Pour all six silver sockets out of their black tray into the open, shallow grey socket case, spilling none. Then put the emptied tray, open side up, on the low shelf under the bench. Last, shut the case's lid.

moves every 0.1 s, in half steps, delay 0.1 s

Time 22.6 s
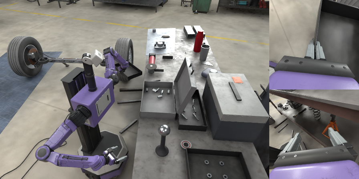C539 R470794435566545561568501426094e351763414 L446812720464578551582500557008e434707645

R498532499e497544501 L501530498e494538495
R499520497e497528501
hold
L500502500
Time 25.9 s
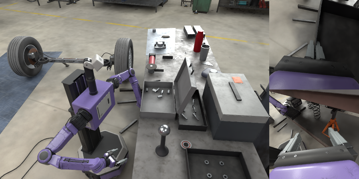C539 R470800435566545561568501426094e351771414 L509868638500567575600501500008e480765643

L591600421487516498500
L593600426487514498500
L596598430486512497500
L597598437486508497500
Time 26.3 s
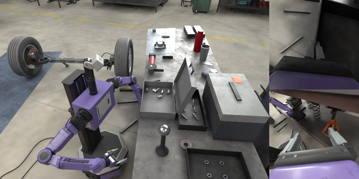C539 R470800435566545561568501426094e351771414 L523884626505571571600501492008e484781634

L593594444486506497500
L582586452488502496500
L571578462490502497500
L556566474491500496500
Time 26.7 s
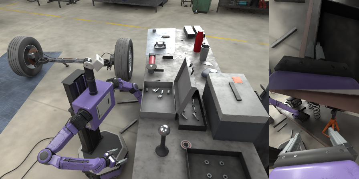C539 R470800435566545561568501426094e351771415 L536899618506575566599501490008e488794619

L542556483493500496500
L530548490
L516542495
L508536497
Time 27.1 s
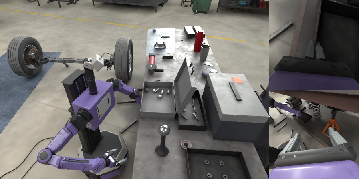C539 R470800435566545561568501426094e351771414 L542908615505577563600501490008e489802605

L504530500
hold
L502510501
hold
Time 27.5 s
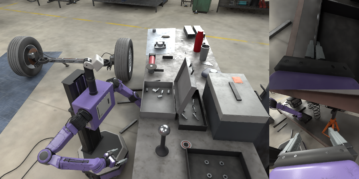C539 R470800435566545561568501426094e351771414 L543912615507577563599500490008e489805598

hold
hold
hold
L499504502499500502526
hold
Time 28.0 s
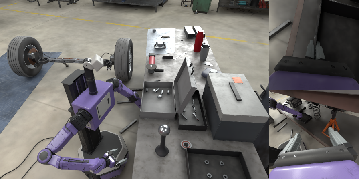C539 R470800435566544561568501426094e351771414 L543912615507577563599500490010e489805597

hold
hold
L502490496
L502474492
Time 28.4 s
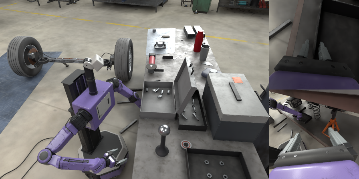C539 R470800435566544561568501426094e351771414 L543913615506578563599500490034e489805597

L501452485e503476562
L498432477e504466576
L488416474e504456585
L475406474499500502500
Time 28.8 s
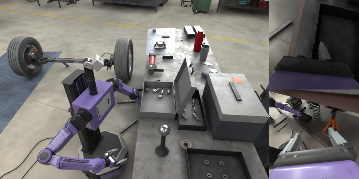C539 R470800435566544561568501426094e351771414 L543906612506578563599500490034e489802604

L446414482499502502500
L411434495499506502500
L381462510
L364490521502508501500
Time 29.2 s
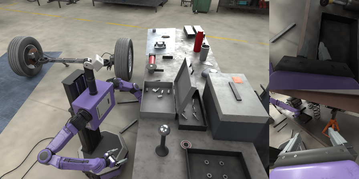C539 R470800435566544561568501426094e351771414 L535893610508578562599500488034e489794618

L358510525
L356522528501506503500e458486548
L359528527499506502500e458494539
L364530526
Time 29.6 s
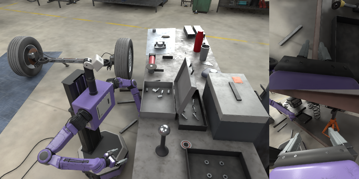C539 R470800435566544561568501426094e351771414 L514894613510578562599500484034e484789628

L378530524500504500500
L399526518
L420522516500502500500
L443516511
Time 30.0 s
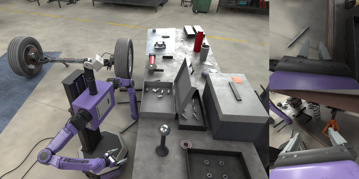C539 R470800435566544561568501426094e351771414 L496899617511578562598500482034e478789633

L460512509499502502500
L478506504
hold
hold
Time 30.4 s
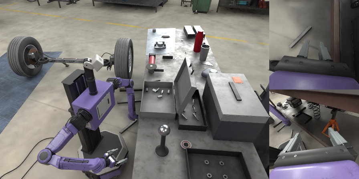C539 R470800435566544561568501426094e351771414 L490900618512578561598500481034e476790633

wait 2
R500498500 L500498500
R500492500e499492502 L500492500e496496500
R500484500e499484502 L500484500e496486500
R500474500e499472502 L500474500e496476498
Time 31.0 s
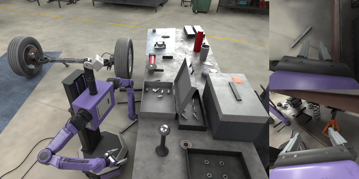C539 R470800435566544561568501426094e351771414 L489900618511578561598501481034e476789634

R500464500e500462500 L500464500e498466499
R500454500e500452500 L500454500e500456500
R500444500e498446499 L500444500e502446501
R500434500e498442499 L500434500e503438504
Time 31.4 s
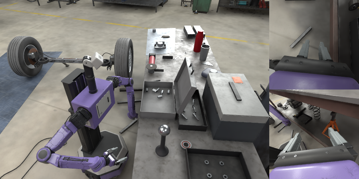C539 R470795435566544561568501426094e351766415 L489895618511578561598501481034e476785634

R500432500e498440499 L500432500e503436504
R500432500e500440500 L500432500e503436504
R499438502e499442502 L500438500e502440501
R500440500e499442502 L500440500e500442500
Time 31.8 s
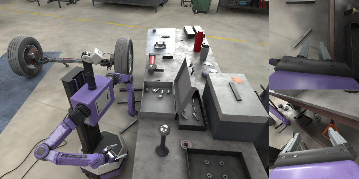C539 R470785435566544561568501426094e351757414 L489885618511578561598501481034e476775634

R500442500e499442502 L500442500e500442500
R500440500e500440500 L500440500e500442500
R500442500e500440500 L500442500e501444498
R500444500e500442500 L500444500e499444497
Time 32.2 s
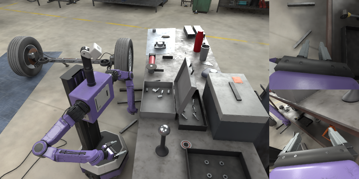C539 R470776435566545561568501426094e351748414 L489876618511578561598501481034e476766634

R500442500e500440500 L500442500e499442497
R500440500e499438502 L500440500e498440499
R500436500e500436500 L500436500e500438500
R500438500e500438500 L500438500e500440500
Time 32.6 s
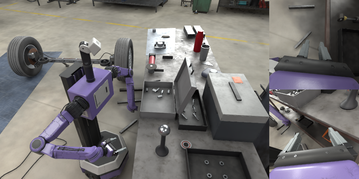C539 R470767435566544561568501426094e351739414 L489867618511578561598501481034e476757634

R500440500e500440500 L500440500e501442498
R500440500e500440500 L500440500e500440500
R500438500e499440502 L500438500e500440500
R500438500e499438502 L500440500e500440500
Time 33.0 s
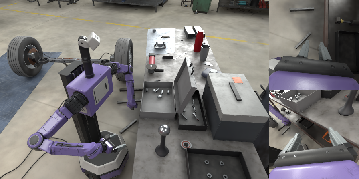C539 R470757435566545561568501426094e351730414 L489858618511578561598501481034e476747634

R500438500e499438502 L500438500e500440500
R500438500e500438500 L500438500e500440500
R500442500e500440500 L500440500e501442498
R500442500e500440500 L500442500e501442498
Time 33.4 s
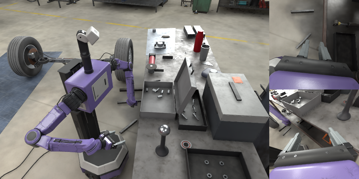C539 R470748435566544561568501426094e351720414 L489848618511578561598501481034e476738634

R500440500e500440500 L500440500e500440500
R500438500e500440500 L500440500e500440500
R500438500e500440500 L500438500e500440500
R500440500e499440502 L500440500e500440500
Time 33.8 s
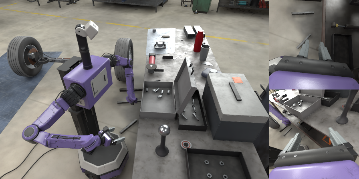C539 R470738435566545561568501426094e351709414 L489838618511578561598501481034e476727634

R500438500e499438502 L500438500e500440500
R500440500e499438502 L500440500e501440498
R500438500e500436500 L500438500e501440498
R500442500e500438500 L500442500e501442498
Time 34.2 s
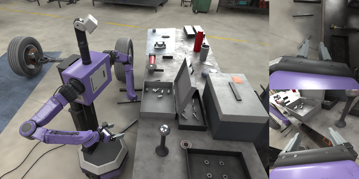C539 R470729435566544561568501426094e351702415 L489830618511578561598501481034e476720634

R500446500e500440500 L500446500e499446497
R500456500e499444502 L500454500e498452495
R499464502e499456502 L500464500e498462495
R500476500e497470501 L500476500
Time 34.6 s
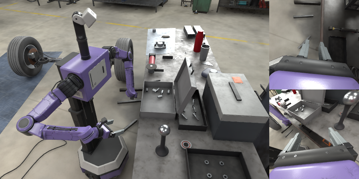C539 R470721435566544561568501426094e351693414 L489821618511578561598501481034e476711634

R500486500 L500486500
hold
hold
hold
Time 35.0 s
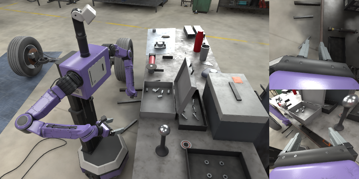C539 R470718435566544561568501426094e351689415 L489818618511578561598501481034e476708633

hold
L496482496496500503495
L489464490490500506500
L486436479481500511500
L482414469474500516500
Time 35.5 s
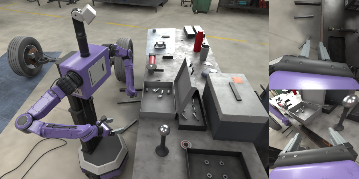C539 R470718435566544561568501426094e351689414 L489816617511579560598501481029e476706635

L480392454468498520500
L482378442462496521500
L487372428460492522500
L492372418458488521500
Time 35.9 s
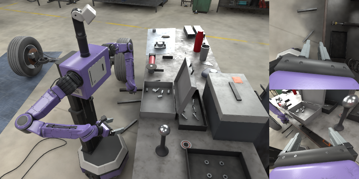C539 R470718435566544561568501426094e351689414 L486802611503588547598507481029e477692642

L499374408457484523500
L507378401457482523500
L516384394456480520500
L523390388457478519500
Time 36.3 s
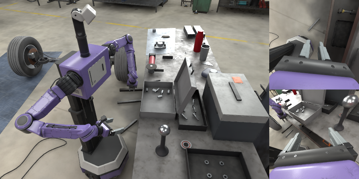C539 R470718435566544561568501426094e351689414 L486783598490596527598514485029e477675646

L530396383459474520500
L536400379460472518500
L544404377462472517500
L551406376463472515500
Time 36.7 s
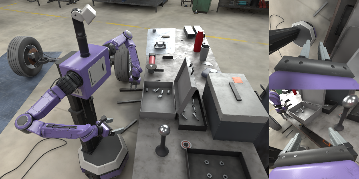C539 R470718435566544561568501426094e351689414 L490766581479598504598521494029e477669647

L556410376466472514500
L561414374469470513500
L567416377470470510500
L572418379473470509500
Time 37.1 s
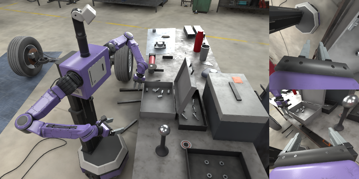C539 R470718435566544561568501426094e351689414 L498753563473595483596528504029e480673644

L576420384477472506500
L580422386480474504500
L584422390484476501500
L589422395487476498500
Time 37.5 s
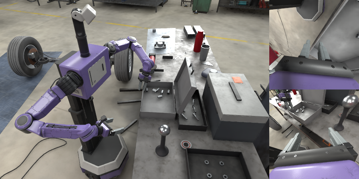C539 R470718435566545561568501426094e351689414 L509741545473591467593533515029e488680638

L593420404494478495500e565534421
L599418411497480492500
L602414422505484487500
L606410432509488482500
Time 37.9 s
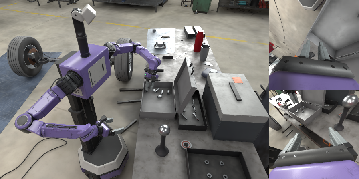C539 R470718435566545561568501426094e351689414 L523729529479589460592532524029e498686627

L608406445516492477500
L609404456522496473500
L611402471529500470500
L609402483534504468500
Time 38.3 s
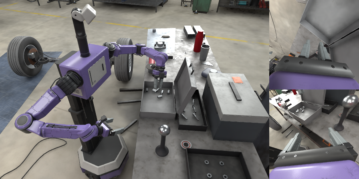C539 R470718435566545561568501426094e351689414 L540715520490593465593521531029e509682612

L607404496538506465500
L603408505540508464500
L597414513540510464500
L591418519541512467500
